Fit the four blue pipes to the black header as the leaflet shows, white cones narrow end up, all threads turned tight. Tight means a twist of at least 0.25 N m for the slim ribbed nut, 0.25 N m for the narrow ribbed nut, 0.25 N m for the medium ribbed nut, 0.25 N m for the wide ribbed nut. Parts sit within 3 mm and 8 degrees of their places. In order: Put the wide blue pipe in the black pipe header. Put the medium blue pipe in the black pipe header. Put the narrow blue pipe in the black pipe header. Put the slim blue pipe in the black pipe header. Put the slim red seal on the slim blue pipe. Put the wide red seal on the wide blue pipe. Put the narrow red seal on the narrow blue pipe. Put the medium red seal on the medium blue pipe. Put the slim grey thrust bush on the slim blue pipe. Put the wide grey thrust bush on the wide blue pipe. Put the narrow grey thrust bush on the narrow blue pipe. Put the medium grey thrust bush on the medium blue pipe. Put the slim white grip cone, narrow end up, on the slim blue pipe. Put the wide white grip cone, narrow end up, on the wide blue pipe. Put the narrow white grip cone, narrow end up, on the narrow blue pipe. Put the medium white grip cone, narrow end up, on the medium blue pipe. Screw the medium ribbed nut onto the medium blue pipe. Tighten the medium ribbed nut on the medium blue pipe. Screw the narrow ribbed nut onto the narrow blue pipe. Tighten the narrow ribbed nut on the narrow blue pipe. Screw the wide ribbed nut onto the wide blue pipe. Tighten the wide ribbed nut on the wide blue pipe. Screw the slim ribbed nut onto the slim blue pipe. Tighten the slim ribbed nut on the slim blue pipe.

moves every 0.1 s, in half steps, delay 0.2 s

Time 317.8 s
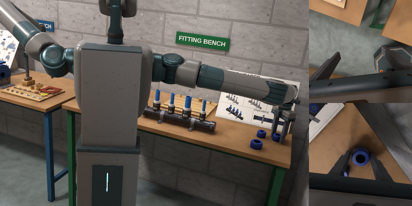C521 R678682618500600500531500405050e630596549 L345642682500600500600500507128e324535609

R498498498500500500490
R498498498500500500490
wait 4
R498484498
R496468498500498500500
R486438501500490500500e497498486
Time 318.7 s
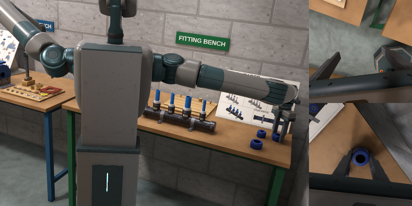C521 R678682618500600500531500405050e630596550 L345642682500600500600500507128e324535609

R470416506500480500500e497496482
R445400514500472500500e494494474
R419398520500466500500e494490472
R398406524500460500500e496494480
R384416529500456500500e497494484
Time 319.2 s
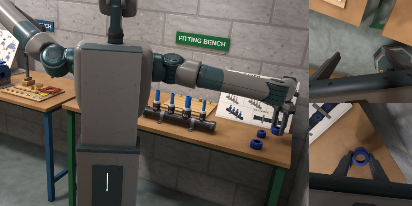C521 R674671619500600500539500408050e630596546 L346641682500600500600500507128e324535609

R376426529498454502500e500494496
R372434532498452502500e500496500
R368442532498448502500e503496510
R364446534500446502500e505494520
R362452534500444502500e508490527
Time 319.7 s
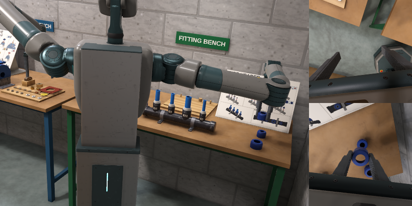C521 R652654625501600500564499423050e629594543 L345642682500600500600500507128e324535609

R360456537500442502500e509492541
R360460537500440502500e512486547
R358462537500438502500e513484559
R358464535498436502500e513484571
R358466535498436502500
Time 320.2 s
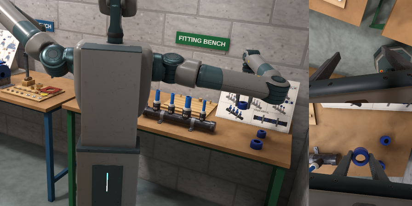C521 R626645632501600500588499453050e630593548 L345641682500600500600500507128e324535609

R358468537498436502500
R358470537500436502500
R356472537500436502500
R358474537500436502500
R356478537500436502500
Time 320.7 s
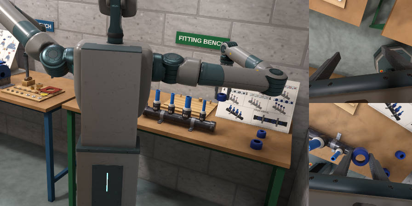C521 R598638639501600500600499495050e632589563 L345642682500600500600500507128e324535609

R356480537498436502500
R356482535498438502500
R358482535500440502500e465456649
R358484537500442502500e453450652
R358486537500444502500
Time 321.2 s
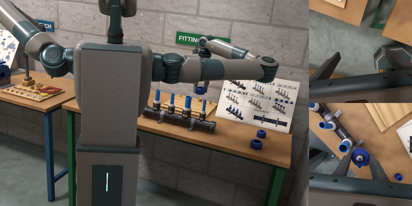C521 R569634646501600500593499538050e630581590 L345642682500600500600500507128e324535609

R358490537500446502500
R358494535500448502500
R360500535500450502500
R366506532500452502500e404474636
R382514529500456502500
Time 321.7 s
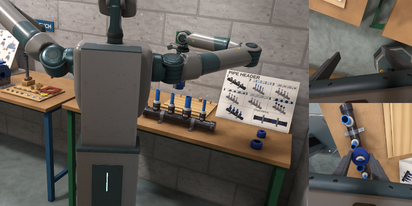C521 R538632655501600500569500573050e615571626 L345642682500600500600500507128e324535609

R401518524502460502500
R433522515502464502500
R461522509502468502500
R482516503500478500500
hold
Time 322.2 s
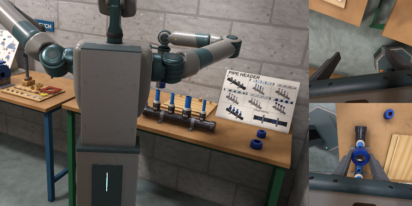C521 R518634660500600500547500588050e601569642 L345642682500600500600500507128e324535609

R498502500500496500500
hold
R500498498
hold
hold
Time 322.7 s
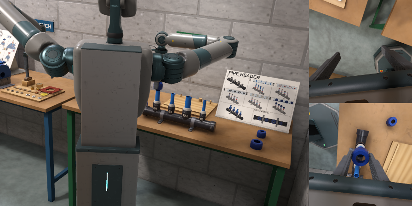C521 R516637660500600500538500593050e599571645 L345642682500600500600500507128e323535609

R502498498
R504498498
R506500496
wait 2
R500498498
hold
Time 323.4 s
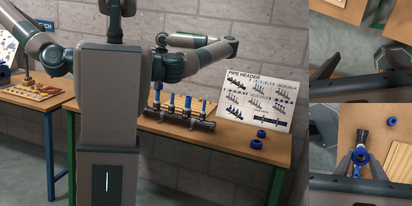C521 R516637660500600500538500593050e600571644 L345642682500600500600500507128e323535609

hold
R502510500
R502522500
R504538498
R502546498
R502542498
